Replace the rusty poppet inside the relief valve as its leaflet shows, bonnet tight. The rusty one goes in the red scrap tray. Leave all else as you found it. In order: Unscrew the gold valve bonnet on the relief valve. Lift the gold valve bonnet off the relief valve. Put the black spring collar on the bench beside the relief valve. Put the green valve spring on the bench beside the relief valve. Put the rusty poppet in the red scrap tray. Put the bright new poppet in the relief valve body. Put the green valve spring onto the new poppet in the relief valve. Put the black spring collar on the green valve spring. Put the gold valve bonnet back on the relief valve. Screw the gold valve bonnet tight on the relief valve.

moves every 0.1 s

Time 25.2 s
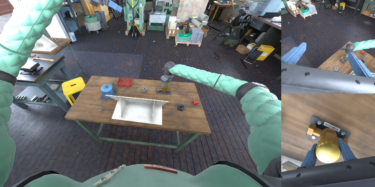C549 R564678427500600500586500552053e646599332 L472526421565548559556522420110e352571330 E497549

hold
hold
R500499499500503500500
R500499499500521500500
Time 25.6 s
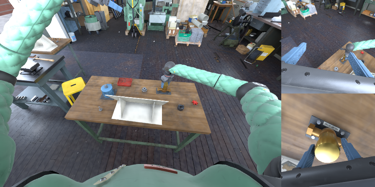C549 R564678427500600500586500550067e646599332 L472526421565548559556522420110e351571330 E497549

R499498499500541500500
R499498499500550500500
R500499498500551499500
R500499498500552499500e490516500
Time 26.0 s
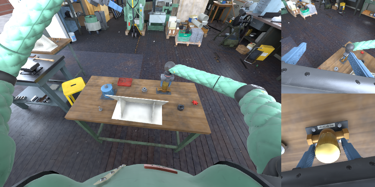C549 R564678427500600500599500485067e645603331 L472526421565548559556522420110e351571330 E497549

R499498499501551500500
R500499499501551500500
R501498499500551500500
R500499499500551500500
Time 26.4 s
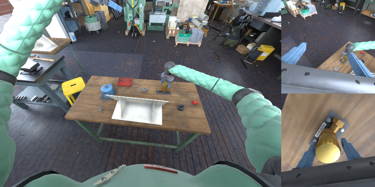C549 R564678427500600500559500419067e644608329 L472525421565548559556522420110e351571330 E497549

R500499499500551500500
R500498499501551500500
R500499498501550500500
R499499499500550500500e486517500
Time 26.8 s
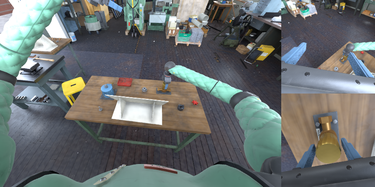C549 R564678427500600500487500401067e643612327 L472525421565548559556522420110e351571330 E497549

R499499499500551500500
R499498499500551500500
R501498499500550499500
R500499499500550499500
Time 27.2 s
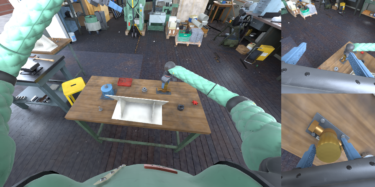C549 R564678427500600500421500438067e640619325 L472526421565548559556522420110e351571330 E497549

R500499498501552500500
R500498499501552500500e485519498
R500499499500551500500
R499499499500551500500
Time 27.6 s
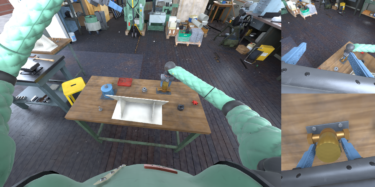C549 R564678427500600500401500512067e637626323 L472526421565548559556522420110e351571330 E497549

R500499499500551499500
R500499499500551499500
R500499499500551500500e479520498
R500498499500550500500
